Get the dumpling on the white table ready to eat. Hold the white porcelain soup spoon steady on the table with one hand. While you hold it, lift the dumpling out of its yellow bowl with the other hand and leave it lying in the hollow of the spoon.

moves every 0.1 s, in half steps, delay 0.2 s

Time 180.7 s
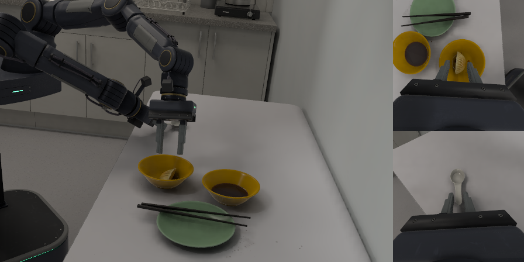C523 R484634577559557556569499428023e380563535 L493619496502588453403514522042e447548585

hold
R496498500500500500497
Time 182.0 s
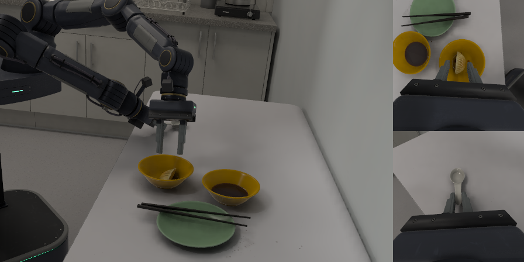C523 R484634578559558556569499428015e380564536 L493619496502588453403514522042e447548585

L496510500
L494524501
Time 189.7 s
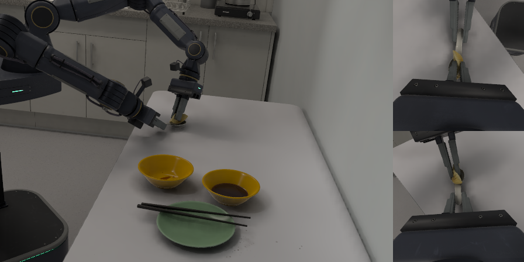C523 R484634578559558556569499428015e380564536 L494632589478588458428514568008e452541653

hold
L498498501500500500509
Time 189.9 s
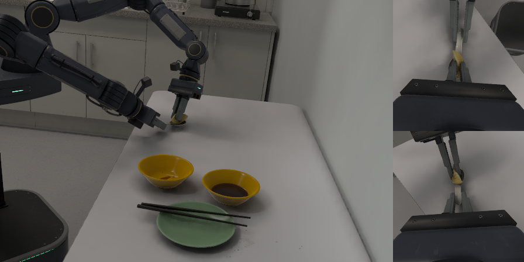C523 R484634578559558556569499428015e380564536 L494632589477588458428514568009e452541653

hold
hold
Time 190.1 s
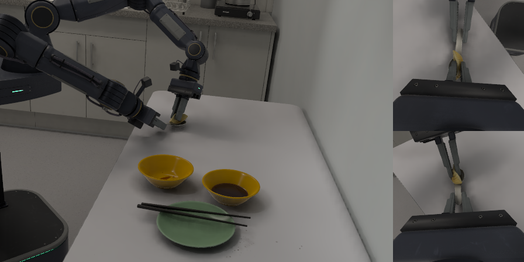C523 R484634578559558556569499428015e380564536 L494632589477588458428514568009e452541653

L497498499502500499509
L497498499499500498527
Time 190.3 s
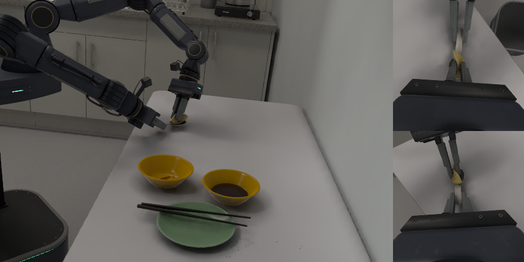C523 R484634578559558556569499428015e380564536 L494632589477588458428514568010e452542653

hold
L496498502500500500500
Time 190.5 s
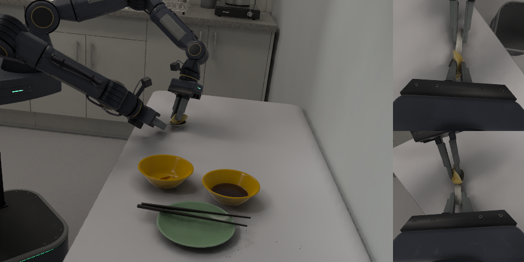C523 R484634578559558556569499428015e380564536 L494632589477588458428513568010e452541653

hold
L499490503
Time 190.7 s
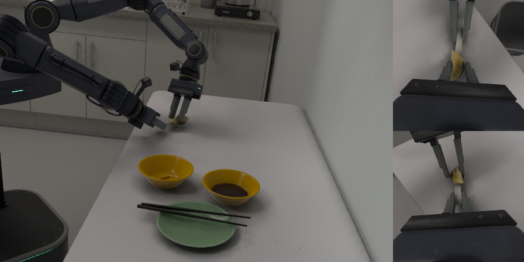C523 R484634578559558556569499428015e380564536 L494632589478588458428514568037e452541654

L501478506
L503458510
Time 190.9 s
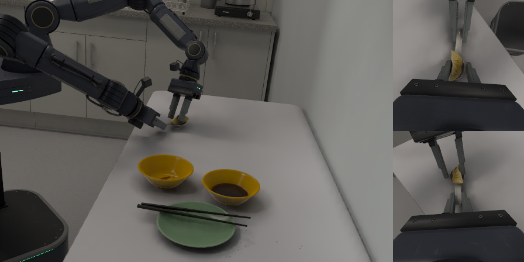C523 R484634578559558556569499428015e380564536 L494632589477588458428514568037e452541654

L506440515
L508428519
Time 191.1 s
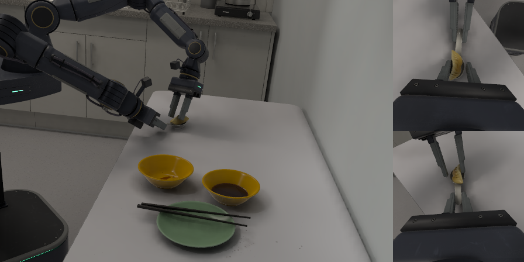C523 R484634578559558556569499428015e380564536 L494631589478588458428514568037e451540654

L509426520
L508434519
